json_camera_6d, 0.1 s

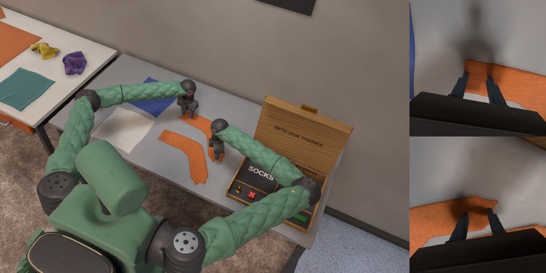R 62 88 1791, -4 63 78, 9 78 -62, 40. L -96 -123 1954, -4 62 78, 87 41 -28, 40. Base. Camera 2258, 4 -63 -78
{"right": {"position": [0.062, 0.088, 1.791], "rotation": [0.995, -0.046, 0.090, 0.093, 0.778, -0.621], "gripper": 0.040}, "left": {"position": [-0.096, -0.123, 1.954], "rotation": [0.494, -0.666, 0.559, 0.869, 0.407, -0.283], "gripper": 0.040}, "base": [0.000, 0.000, 0.000]}

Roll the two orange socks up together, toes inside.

{"right": {"position": [0.062, 0.090, 1.792], "rotation": [0.995, -0.046, 0.091, 0.093, 0.778, -0.622], "gripper": 0.035}, "left": {"position": [-0.097, -0.122, 1.955], "rotation": [0.493, -0.666, 0.560, 0.869, 0.406, -0.283], "gripper": 0.035}, "base": [0.000, 0.000, 0.000]}
